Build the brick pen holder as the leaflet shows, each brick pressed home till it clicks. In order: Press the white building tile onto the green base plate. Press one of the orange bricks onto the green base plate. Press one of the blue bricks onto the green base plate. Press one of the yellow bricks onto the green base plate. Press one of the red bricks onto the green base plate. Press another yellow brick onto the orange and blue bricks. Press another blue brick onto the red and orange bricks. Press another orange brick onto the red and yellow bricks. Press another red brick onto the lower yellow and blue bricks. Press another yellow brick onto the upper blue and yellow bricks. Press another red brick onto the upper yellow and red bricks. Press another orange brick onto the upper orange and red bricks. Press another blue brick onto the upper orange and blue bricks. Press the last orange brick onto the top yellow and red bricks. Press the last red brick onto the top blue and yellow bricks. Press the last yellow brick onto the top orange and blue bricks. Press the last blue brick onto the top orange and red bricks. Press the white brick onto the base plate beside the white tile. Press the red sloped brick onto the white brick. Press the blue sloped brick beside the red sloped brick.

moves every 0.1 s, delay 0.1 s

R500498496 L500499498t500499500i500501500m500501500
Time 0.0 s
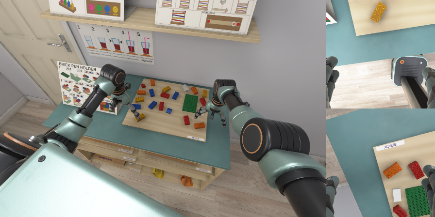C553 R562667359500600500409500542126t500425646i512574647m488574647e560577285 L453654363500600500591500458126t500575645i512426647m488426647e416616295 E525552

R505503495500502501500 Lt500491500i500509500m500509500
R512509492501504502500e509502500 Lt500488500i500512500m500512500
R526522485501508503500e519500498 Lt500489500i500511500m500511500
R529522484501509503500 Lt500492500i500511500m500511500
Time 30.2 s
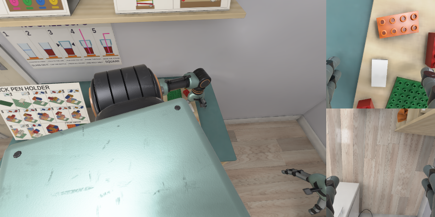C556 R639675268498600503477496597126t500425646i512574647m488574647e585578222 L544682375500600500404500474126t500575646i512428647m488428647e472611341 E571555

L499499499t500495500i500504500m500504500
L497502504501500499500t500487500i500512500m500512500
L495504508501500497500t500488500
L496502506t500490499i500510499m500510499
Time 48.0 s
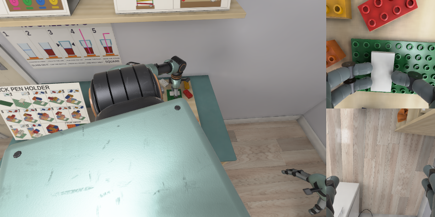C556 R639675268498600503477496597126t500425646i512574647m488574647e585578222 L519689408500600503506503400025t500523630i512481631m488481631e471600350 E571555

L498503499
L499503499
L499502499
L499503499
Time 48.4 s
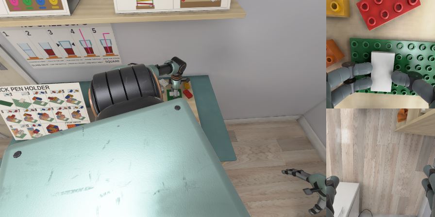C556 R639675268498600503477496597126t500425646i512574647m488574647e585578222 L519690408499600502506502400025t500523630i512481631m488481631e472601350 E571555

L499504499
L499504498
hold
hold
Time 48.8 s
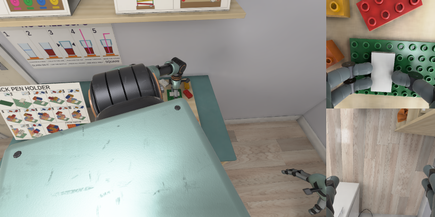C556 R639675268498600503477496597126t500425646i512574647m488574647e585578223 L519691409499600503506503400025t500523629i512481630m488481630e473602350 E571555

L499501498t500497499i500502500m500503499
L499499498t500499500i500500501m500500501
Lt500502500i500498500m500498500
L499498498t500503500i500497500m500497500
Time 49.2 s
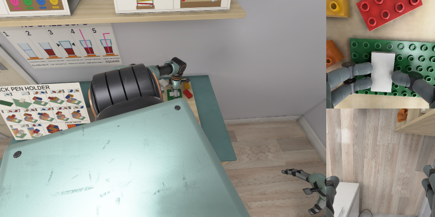C556 R639675268498600503477496597126t500425646i512574647m488574647e585578222 L519691409499600503506503400025t500524629i512481631m488481630e473601350 E571555

L499495498t500505500i500495500m500495500
L499492499t500502500i500495500m500495500
hold
L499496498t500499500
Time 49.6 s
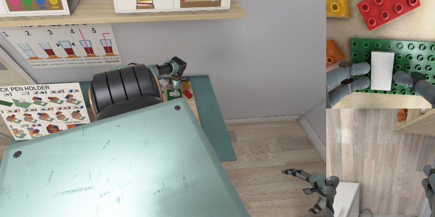C556 R639675268498600503477496597126t500425646i512574647m488574647e585578222 L519689408499600502506503400033t500527629i512477631m488477631e472601350 E571555

hold
L499498499t500493500i500505500m500505500
hold
Lt500495500i500505500m500505500
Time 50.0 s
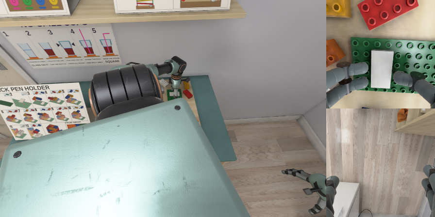C556 R639675268498600503477496597126t500425646i512574647m488574647e585578222 L518689408499600502506503400032t500525629i512476631m488476631e471600350 E571555

Lt500498500i500505500m500505500
Lt500499500i500504500m500504500
Lt500498500
Lt500499500i500501500m500501500
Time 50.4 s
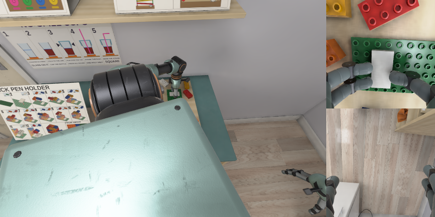C556 R639675268498600503477496597126t500425646i512574647m488574647e585578222 L519689408499600502506503400021t500520629i512482631m488482631e471600350 E571555

Lt500498499i500503499m500503499
Lt500498500i500501500m500501500
Lt500497499i500503499m500503499
L500501499501500500500t500499500i500499500m500499500
L500506498503500500500
L499509498504500500500
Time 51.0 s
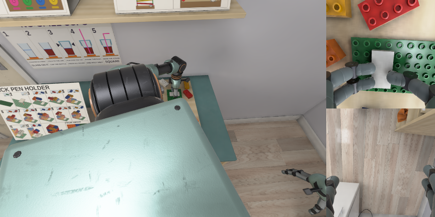C556 R639675268498600503477496597126t500425646i512574647m488574647e585578222 L519689408499600503506503400014t500517629i512485630m488485630e471601350 E571555

L498510499
L498514499t500501502i500500501
L498517499t500500501i500500501m500500501
L498517498t500498501i500502500m500502500
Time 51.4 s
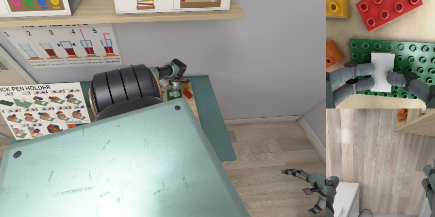C556 R639675269498600504477496597126t500425646i512574647m488574647e585578223 L519692410499600507506507400015t500516627i512484629m488484629e473602350 E571555

L498516498t500496501i500504500m500504500
Lt500495501i500505500m500505500
Lm500505500
Lm500503501
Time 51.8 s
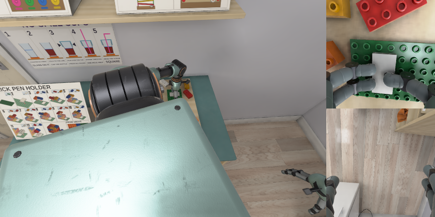C556 R639675269498600504477496597126t500425646i512574647m488574647e585579224 L519692411499600508506508400007t500511624i512487627m488487627e474603350 E571555

L498511495498499500500t500501503i500501502m500501502
L498505495495499500500t500505505i500498503m500498503
L498501495495500500500t500510506i500494504m500494504
L498498495497500500500t500511506i500493504m500493504
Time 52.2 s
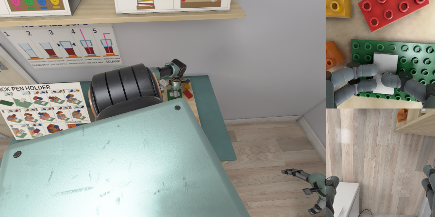C556 R639675268498600503477496597126t500425646i512574647m488574647e585579223 L519692410499600505506505400005t500510624i512488627m488487627e474603350 E571555

L498494496t500515507i500489504m500489504
L498491497t500514505i500489503m500489503
L499487498t500512504i500494501m500494501
L499483498499500500500t500503499i500499500m500499500
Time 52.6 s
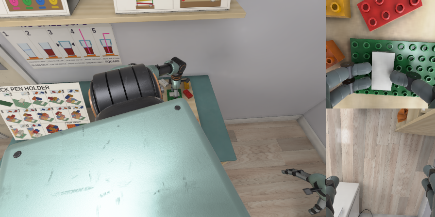C556 R639675268498600503477496597126t500425646i512574647m488574647e585578222 L519690408499600503506503400029t500524631i512478631m488478631e472601350 E571555

L499481499498500500500t500498498m500501499
L499481499t500496498
L499485499499500499500t500497499
hold
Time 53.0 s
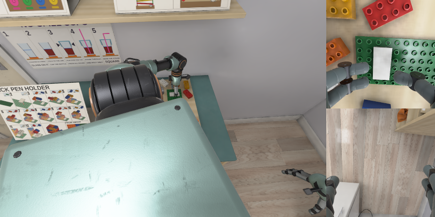C556 R639675268498600503477496597126t500425646i512574647m488574647e585578222 L519683408499600501506501400032t500526630i512477631m488477631e469597352 E571555

L499497498
hold
hold
Lt500501502i500498501m500498502
Lt500511510i500488510m500488511
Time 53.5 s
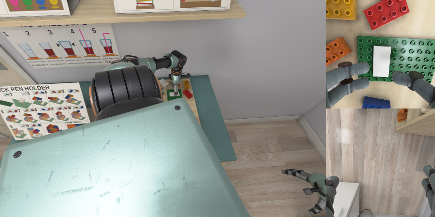C556 R639675268498600503477496597126t500425646i512574647m488574647e585578222 L519681408500600500506500400031t500525630i512477631m488477630e467595353 E571555

Lt500531517i500469516m500469517
Lt500541514i500461514m500461514
Lt500537506i500467506m500467506
Lt500523499
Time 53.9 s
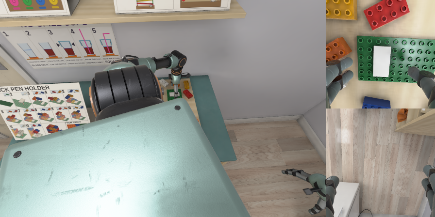C556 R639675268498600503477496597126t500425646i512574647m488574647e585578222 L519681408500600500506500400100t500559647i512442648m488442648e467595353 E571555

Li500488498m500489498
Li500493499
Lm500496499
L502494500500503500500t500491500i500510500m500508500
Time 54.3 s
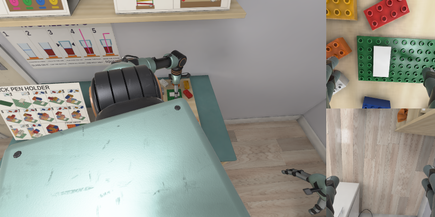C556 R639675268498600503477496597126t500425646i512574647m488574647e585578222 L519681408500600500506500400126t500575646i512426646m488427647e467595353 E571555

L507485502500509500500t500487500i500512500m500512500
L515475506500518500500t500488500i500511500m500511500
L524468510500529500500t500492499i500510499m500510499
L531464513500536500500t500494500i500511500m500511500
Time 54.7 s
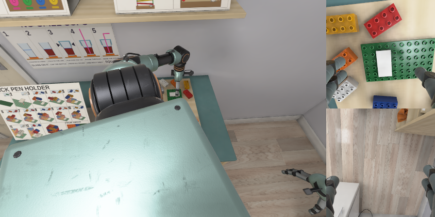C556 R639675268498600503477496597126t500425646i512574647m488574647e585578222 L524674411500600500487500401106t500562646i512439647m488439647e469594354 E571555

L533463512500537500500t500494500i500511500m500511500
L533462513500538500500t500494500i500512500m500512500
L531464512501537501500t500493500i500512500m500512500
L525467510501531500500t500492500i500512500m500512500
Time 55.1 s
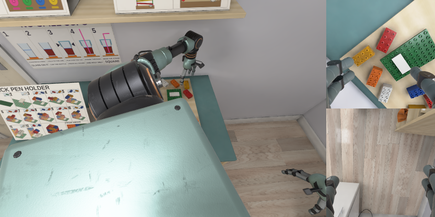C556 R639675268498600503477496597126t500425646i512574647m488574647e585578222 L537659417500600500437500423085t500555646i512453647m488453647e483593356 E571555

L516472506500520500500t500492500i500512500m500512500
L508480503500511500500t500492500i500512500m500512500
L503490500501505500500t500491500i500511500m500511500
Lt500491500i500505500m500505500
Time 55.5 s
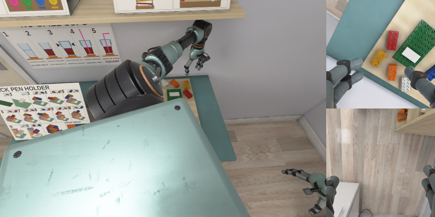C556 R639675268498600503477496597126t500425646i512574647m488574647e585578222 L544649420500600500418500442061t500545646i512467647m488467647e493590358 E571555

L498499498500500500500t500489500i500504500m500504500
Lt500488500
Lt500497499i500505499m500505499
Lt500488497i500512497m500512497
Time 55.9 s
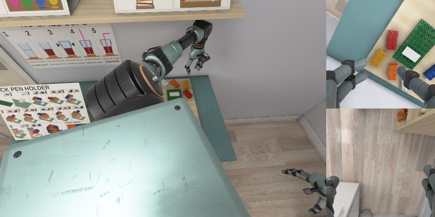C556 R639675268498600503477496597126t500425646i512574647m488574647e585578222 L544649420500600500418500443044t500532646i512472647m488472647e493590358 E571555

Lt500496499i500502499m500502499
Lt500487498i500506499m500506499
Lt500502502i500494502m500494502
Lt500503501
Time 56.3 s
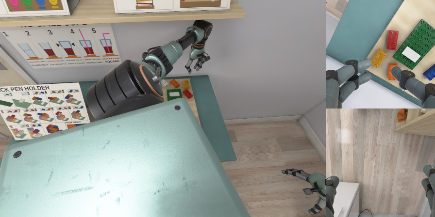C556 R639675268498600503477496597126t500425646i512574647m488574647e585578222 L544649420500600500418500443028t500523644i512478645m488478645e493590358 E571555

hold
hold
Li500499500m500499500
B498498500
B497496500
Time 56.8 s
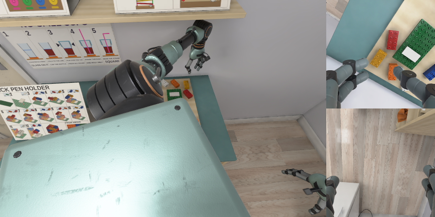C556 R639675268498600503477496597126t500425646i512574647m488574647e585578222 L544649420500600500418500443038t500528645i512473647m488473647e493590358 E571555

B497496500
L498497496
hold
hold
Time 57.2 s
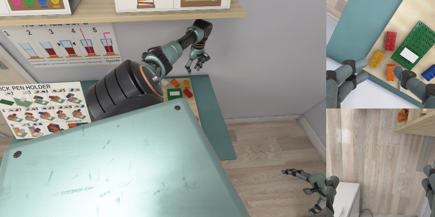C556 R639675268498600503477496597126t500425646i512574647m488574647e585578222 L544649420500600500418500443038t500528645i512473647m488473647e493591358 E571555

hold
hold
hold
hold
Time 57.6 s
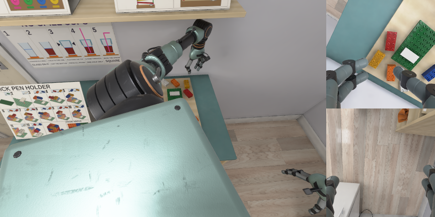C556 R639675268498600503477497597126t500425646i512574647m488574647e585578221 L544650419500600500418500443038t500528645i512473647m488473647e493591357 E571555

L499498498
hold
hold
R498501498e499505500 L499501498
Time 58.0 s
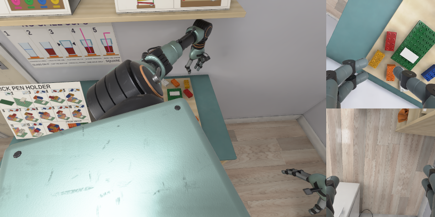C556 R639675268498600503477496597126t500425646i512574647m488574647e585578222 L544649420500600500418500443038t500528645i512473647m488473647e493591358 E571555

R498506498e499511500 L498506498e503508500
R498513497e499518500 L498513498e503515500
R498520498e497529499 L499520498e504520499
R498525498e492542497 L500525498e505523499
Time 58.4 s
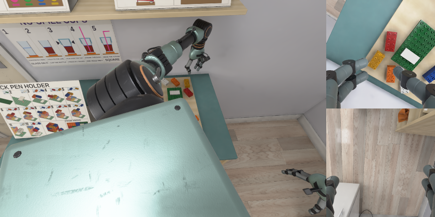C556 R639675268498600503477496597126t500425646i512574647m488574647e585578222 L544649420500600500418500443038t500528645i512473647m488473647e493591358 E571555

R498526498e492542497 L500526499e505524499
R498523498e496531499 L499523499e504523499
R498520498e500522500 L498520498e503522500
R498520498e500521500 L498520498e502522500
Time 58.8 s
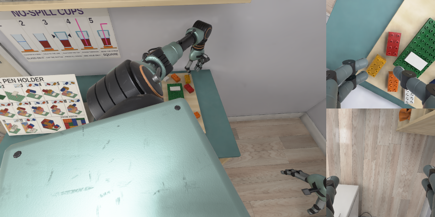C556 R639676268498600503477496597126t500425646i512574647m488574647e582584221 L544651420500600500418500443038t500528645i512473647m488473647e494591357 E571555

R498520498e500522500 L499520498e503522500
R498521498e500523500 L499521498e504522499
R498522498e499524500 L499522498e504523499
R498521498e501521500 L499521498e503522500
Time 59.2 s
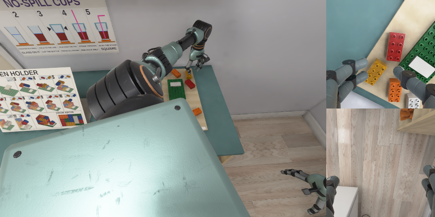C556 R639676268498600503477496597126t500425646i512574647m488574647e583584221 L544651420500600500418500443038t500528645i512473647m488473647e494591357 E571555

R498516498e506507502 L499516499e502521500
R499508498e508497503 L499509499e502515501
Re504497501
hold
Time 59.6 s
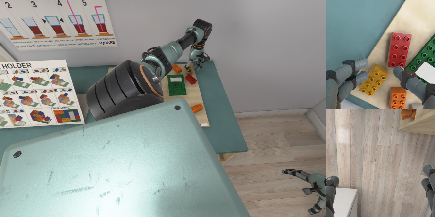C556 R639675268498600503477497597126t500425646i512574647m488574647e585578222 L544649420500600500418500443038t500528645i512473647m488473647e493591358 E571555

R497498497
hold
hold
L499498498
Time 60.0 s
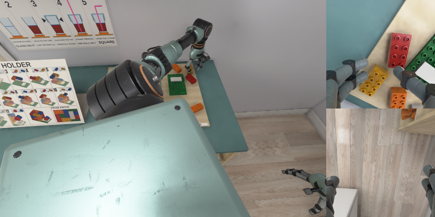C556 R639674268498600503477496597126t500425646i512574647m488574647e586577222 L544649420500600500418500443038t500528645i512473647m488473647e493590358 E571555

L498497499
R498499498 L493496502
L486496507
L474496514
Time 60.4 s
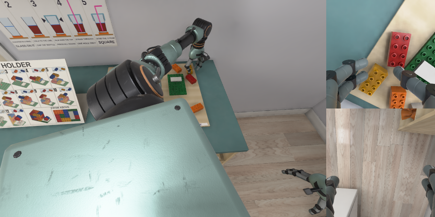C556 R639674268498600503477496597126t500425646i512574647m488574647e585577222 L543649420500600500418500443038t500528645i512473647m488473647e492590358 E571555

L464496520
L459497522
L462497520
L472497515
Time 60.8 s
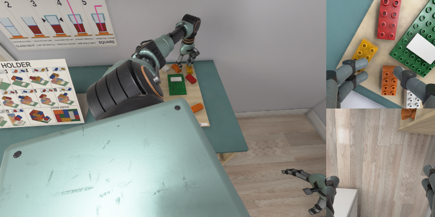C556 R639675268498600503477496597126t500425646i512574647m488574647e585578222 L530648428500600500418500443039t500528645i512473647m488473647e487585361 E571555

L483497508
L492498503
hold
hold
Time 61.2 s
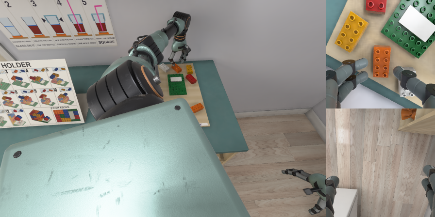C556 R639675268498600503477496597126t500425646i512574647m488574647e585578222 L521647433500600500418500443039t500528645i512473647m488473647e485582362 E571555

hold
L499511497
L499521497t500497501i500505500m500505500
L499520498t500496501i500506500m500506500
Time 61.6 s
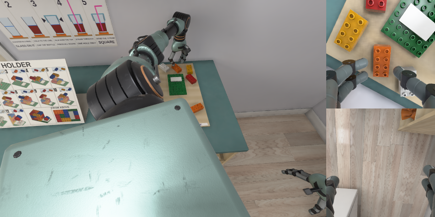C556 R639675268498600503477496597126t500425646i512574647m488574647e585578222 L521649434500600500418500443039t500528645i512473647m488473647e486583362 E571555

L499512498t500495500m500506500
L499505498t500494500i500506500m500506500
Lt500499500i500506500m500503500
Lt500493498i500506498m500506498
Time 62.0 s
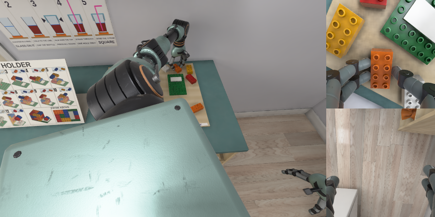C556 R639675268498600503477496597126t500425646i512574647m488574647e585578222 L521656433500600500418500443029t500524646i512478647m488478647e489585361 E571555

Lt500480492i500515494m500515494
L499499498t500468484i500523490m500524490
Lt500466482i500525489m500525489
L499497498i500525489m500526489
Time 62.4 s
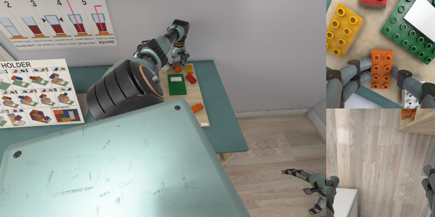C556 R639675268498600503477496597126t500425646i512574647m488574647e585578222 L521656433500600500418500443025t500522645i512480646m488480646e489585361 E571555

L499489498t500468484
L500482497i500526489
L505480492
L512482484
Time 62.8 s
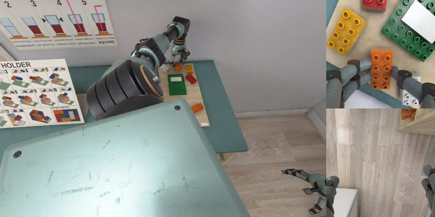C556 R639675268498600503477496597126t500425646i512574647m488574647e585578222 L522652433500600500418500443025t500522645i512480646m488480646e487584361 E571555

L523486472
L533489462
L538492457
L538494457
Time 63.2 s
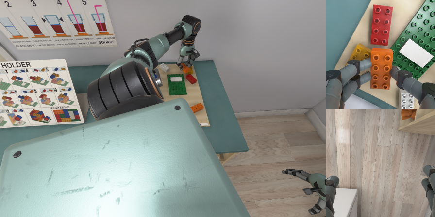C556 R639675268498600503477496597126t500425646i512574647m488574647e585578222 L533646421500600500418500443025t500522645i512480646m488480646e481586360 E571555

L538496457
L538497458
L537499458
L535499461
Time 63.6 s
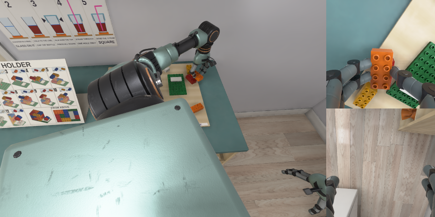C556 R639675268498600503477496597126t500425646i512574647m488574647e585578222 L550645403500600500418500443025t500522645i512480646m488480646e484593357 E571555

L526499470
L515499482
L506499492
hold
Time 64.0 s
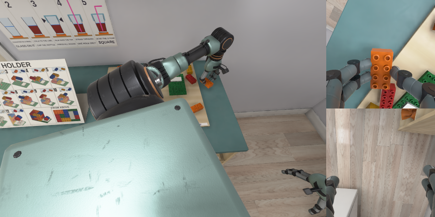C556 R639675268498600503477496597126t500425646i512574647m488574647e585578222 L560646393500600500418500443025t500522645i512480646m488480646e492600352 E571555

hold
L499499498
B500500501
B502497509
B505493524
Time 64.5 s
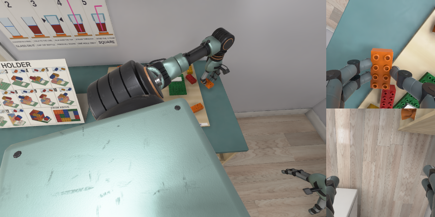C556 R639675268498600503477496597126t500425646i512574647m488574647e585578222 L560646393500600500418500443025t500522645i512480646m488480646e492600351 E571555

B509489541
B513485555
B515483564
B516482568
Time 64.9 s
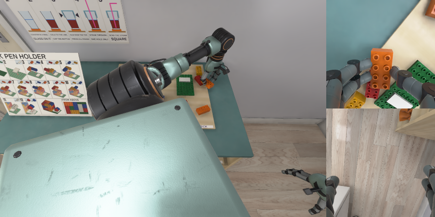C556 R639674268498600503477496597126t500425646i512574647m488574647e586578222 L560646393500600500418500443025t500522645i512480646m488480646e493600351 E571555

B516482567
B515483563
B512486552
L499498499 B508490537
